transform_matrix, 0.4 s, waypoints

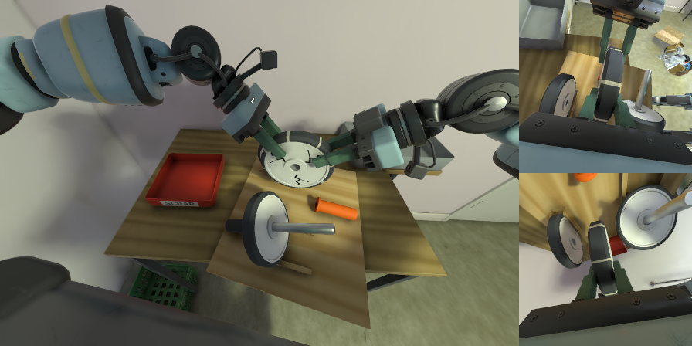R 512 -54 920, 7 76 -64, -100 8 -1, 28. L 518 28 924, -5 -71 -71, -100 7 -1, 28. Base. Head 12 49. Camera 234 16 1160, 65 13 -75, 20 -98 0
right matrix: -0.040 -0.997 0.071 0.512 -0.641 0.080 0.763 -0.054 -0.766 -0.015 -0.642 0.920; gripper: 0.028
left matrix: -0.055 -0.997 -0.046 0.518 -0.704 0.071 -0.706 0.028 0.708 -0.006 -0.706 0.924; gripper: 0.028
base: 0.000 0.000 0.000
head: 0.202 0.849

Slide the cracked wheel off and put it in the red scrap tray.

right matrix: -0.047 -0.997 0.068 0.512 -0.640 0.082 0.764 -0.054 -0.767 -0.008 -0.642 0.920; gripper: 0.071
left matrix: -0.052 -0.998 -0.044 0.517 -0.706 0.068 -0.705 0.028 0.707 -0.006 -0.708 0.924; gripper: 0.000
head: 0.199 0.849
